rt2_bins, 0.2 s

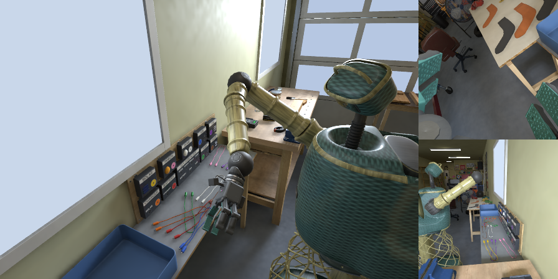R 452 406 389, 14 88 -46, 48 -47 -74, 112. Base. Camera 325 843 942, 27 -84 -48, -96 -29 -2

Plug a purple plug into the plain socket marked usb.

0 141 107 124 130 102 153 0 128 128 128
